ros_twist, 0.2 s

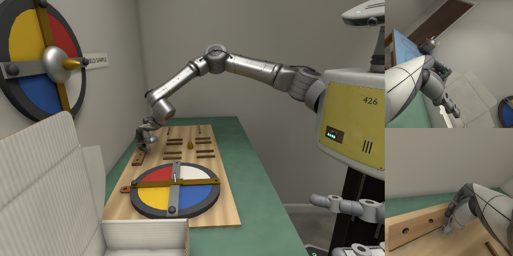R 725 -498 28, 23 8 -97, 47 -88 4, 14, tips 16 29 122, 18 72 124, 7 47 80, -11 44 71. L 537 297 250, 81 -59 2, -58 -81 -9, 104, tips 9 10 133, 25 -112 135, 6 -113 135, -11 -113 131. Base. Camera 747 447 452, -26 -90 -34, -96 29 -4

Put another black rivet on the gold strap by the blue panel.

right_twist: {linear: {x: 0.000, y: 0.000, z: 0.000}, angular: {x: 0.00, y: 0.00, z: 0.00}}
right_gripper: {position: 0.003}
right_thumb: {thumb_x: -0.001, thumb_y: 0.008, thumb_z: -0.002}
right_index: {index_x: 0.000, index_y: -0.009, index_z: 0.000}
right_middle: {middle_x: 0.000, middle_y: 0.000, middle_z: 0.000}
right_ring: {ring_x: 0.000, ring_y: 0.000, ring_z: 0.000}
left_twist: {linear: {x: 0.000, y: 0.000, z: 0.000}, angular: {x: 0.00, y: 0.00, z: 0.00}}
left_gripper: {position: 0.104}
left_thumb: {thumb_x: 0.000, thumb_y: 0.000, thumb_z: 0.000}
left_index: {index_x: 0.000, index_y: 0.000, index_z: 0.000}
left_middle: {middle_x: 0.000, middle_y: 0.000, middle_z: 0.000}
left_ring: {ring_x: 0.000, ring_y: 0.000, ring_z: 0.000}
cmd_vel: {linear: {x: 0.000, y: 0.000}, angular: {z: 0.00}}
